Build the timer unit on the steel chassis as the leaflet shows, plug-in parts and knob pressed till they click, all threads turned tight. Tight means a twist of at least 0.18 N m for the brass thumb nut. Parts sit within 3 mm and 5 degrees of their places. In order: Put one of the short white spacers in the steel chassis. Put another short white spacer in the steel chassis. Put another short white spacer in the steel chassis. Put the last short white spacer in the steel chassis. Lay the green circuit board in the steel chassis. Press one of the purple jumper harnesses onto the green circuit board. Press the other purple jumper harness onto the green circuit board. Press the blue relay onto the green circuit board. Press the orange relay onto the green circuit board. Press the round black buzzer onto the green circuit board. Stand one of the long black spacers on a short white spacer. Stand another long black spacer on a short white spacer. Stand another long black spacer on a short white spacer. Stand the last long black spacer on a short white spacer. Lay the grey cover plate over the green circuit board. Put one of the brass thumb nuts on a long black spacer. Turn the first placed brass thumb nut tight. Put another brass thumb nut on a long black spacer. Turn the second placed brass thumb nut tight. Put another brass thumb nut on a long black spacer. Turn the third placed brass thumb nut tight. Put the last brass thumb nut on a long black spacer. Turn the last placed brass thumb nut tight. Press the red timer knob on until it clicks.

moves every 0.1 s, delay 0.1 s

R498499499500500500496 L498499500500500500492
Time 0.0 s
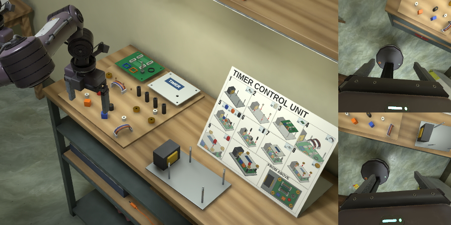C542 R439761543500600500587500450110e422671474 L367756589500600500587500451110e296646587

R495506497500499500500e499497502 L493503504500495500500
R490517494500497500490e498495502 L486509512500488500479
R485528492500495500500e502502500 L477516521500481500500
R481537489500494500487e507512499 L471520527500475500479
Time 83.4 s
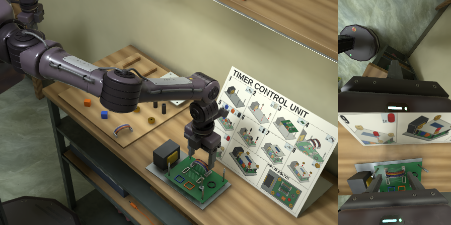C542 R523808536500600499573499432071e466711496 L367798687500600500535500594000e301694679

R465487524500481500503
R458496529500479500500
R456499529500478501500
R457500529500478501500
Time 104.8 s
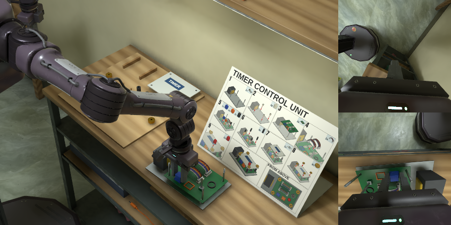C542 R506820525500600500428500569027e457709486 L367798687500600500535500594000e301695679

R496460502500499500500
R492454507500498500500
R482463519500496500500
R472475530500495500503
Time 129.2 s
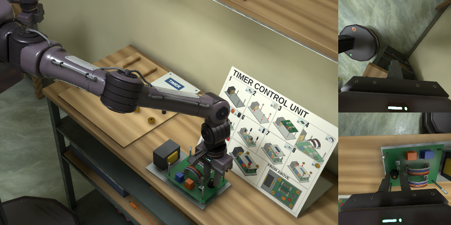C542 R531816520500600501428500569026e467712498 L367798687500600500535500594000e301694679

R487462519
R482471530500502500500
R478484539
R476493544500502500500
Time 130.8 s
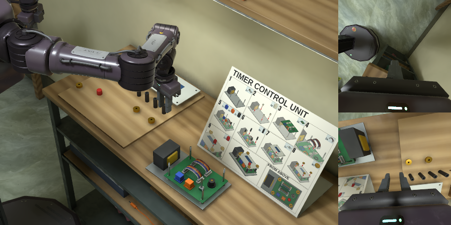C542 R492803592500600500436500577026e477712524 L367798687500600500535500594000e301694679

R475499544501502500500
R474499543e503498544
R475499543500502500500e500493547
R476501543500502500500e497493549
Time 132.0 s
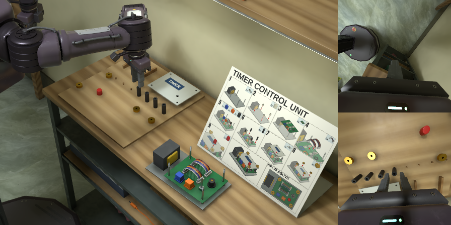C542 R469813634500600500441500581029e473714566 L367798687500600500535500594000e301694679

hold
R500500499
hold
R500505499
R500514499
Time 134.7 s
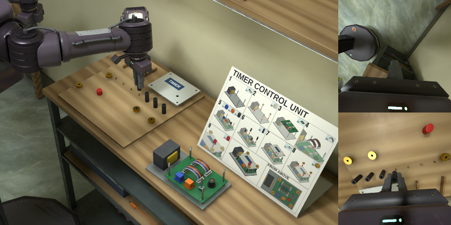C542 R471812632500600501441500581014e474714563 L367798687500600500535500594000e301694679

R516466468e507470472
R520477461e506478466
R522486457e505489462
R524493455e503498462
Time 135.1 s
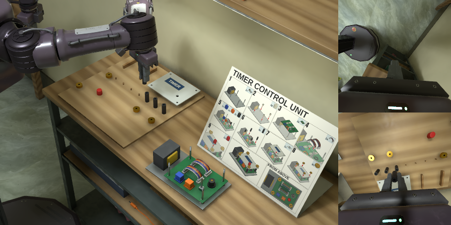C542 R478798619500600501441500581014e478702549 L367798687500600500535500594000e301694679

R524498454e501502461
R524500454e499503461
R524499455e496503464 Le502502501
R523500454
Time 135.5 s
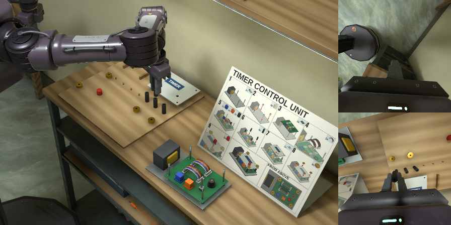C542 R488796599500600501441499581014e478702530 L367798687500600500535500594000e302693679

R522500455
R523499455
R524499454
R524499455
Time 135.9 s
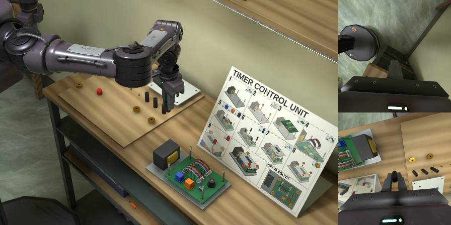C542 R500796576500600501441499580014e473706509 L367798687500600500535500594000e301694679

R523499455
R522499456
R521499459
R517500466
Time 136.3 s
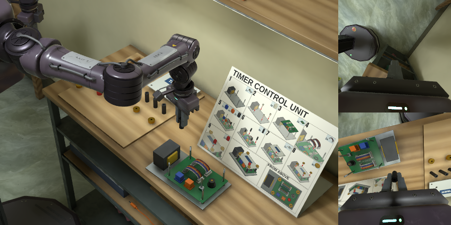C542 R510796559500600501441499581014e468709500 L367798687500600500535500594000e301694679

R512501475
R506504487
R501506497
R499504500
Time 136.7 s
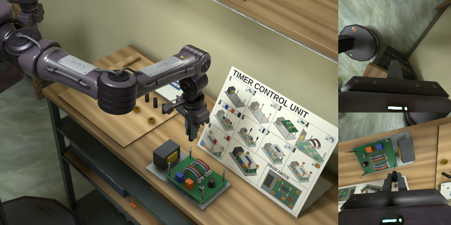C542 R516798547500600501441499581014e466710497 L367798687500600500535500594000e301694679

hold
hold
hold
hold
R498498501
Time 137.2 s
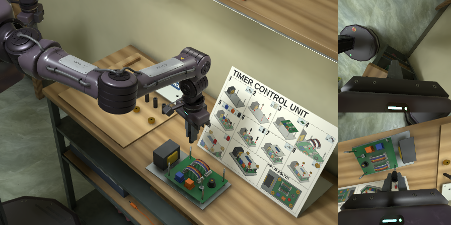C542 R516799547500600501441499581014e466710497 L367798687500600500535500594000e301694679

hold
R498499501
hold
hold
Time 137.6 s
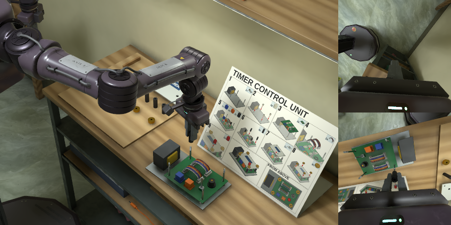C542 R515799548500600501441499581014e466710497 L367798687500600500535500594000e301694679

hold
R499507500499500500500
R500514500
R499515500
R499513500
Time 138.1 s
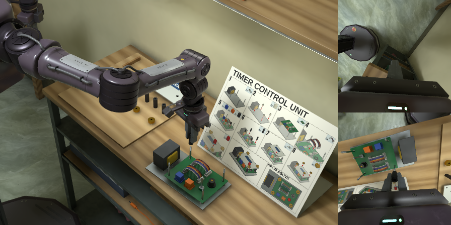C542 R516802548500600499441500581014e467710498 L367798687500600500535500594000e301694679

R498512500
R499511500
R499506500
R499501500
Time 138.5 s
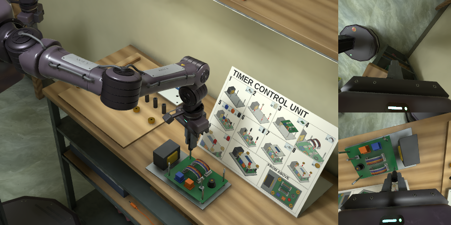C542 R516809548500600500441500581014e468710500 L367798687500600500535500594000e301694679

hold
hold
R499509500
R499518500
R499519500
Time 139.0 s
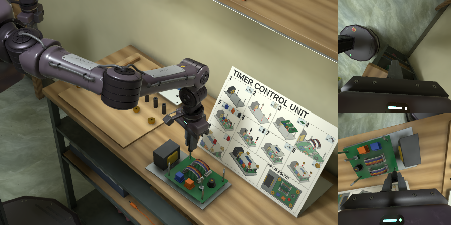C542 R516810548500600500441500581014e468710500 L367798687500600500535500594000e301694679

R499516500500500500510
R500509500500500500507
hold
R500499500
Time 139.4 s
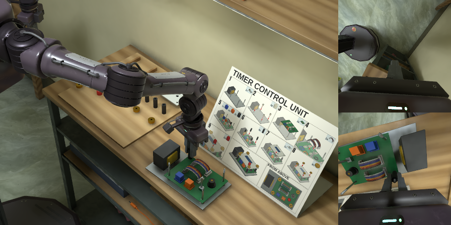C542 R516818548499600500441500580020e470711503 L367798687500600500535500594000e301694679

hold
R498499499
hold
hold
hold
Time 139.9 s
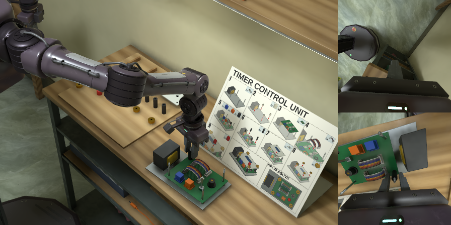C542 R516818548500600500441500580021e470711503 L367798687500600500535500594000e301694679

hold
hold
R498486500
R498472500
R498461501
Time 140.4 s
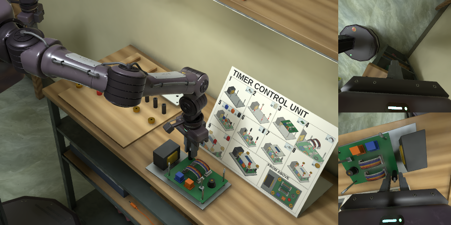C542 R516814548500600500441500581021e469710501 L367798687500600500535500594000e301694679

R497457504
R489468519
R481483535500500500503
R478493543
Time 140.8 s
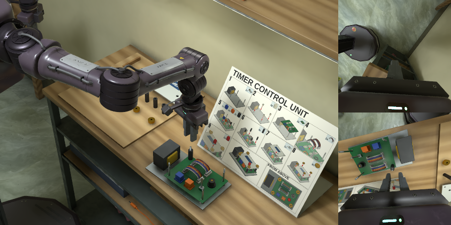C542 R513799554500600500441500581021e468709500 L367798687500600500535500594000e301694679

R477497545
R476499545
R475499544500500500503e512492532
R475499544
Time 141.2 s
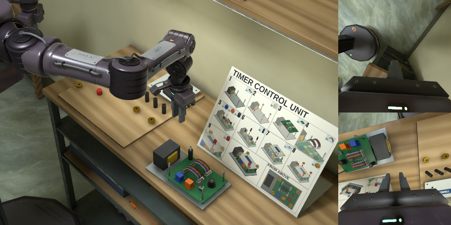C542 R504798572500600499441500581024e473708509 L367798687500600500535500594000e301694679

R476498544
R476500544
R477499545
R476499544501500500503
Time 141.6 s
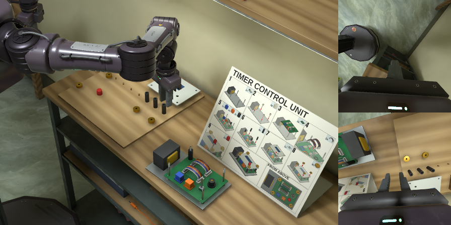C542 R493798594500600499441501581025e478705529 L367798687500600500535500594000e301694679

R476500544
R477504543e499498547
R478510542
R481518537
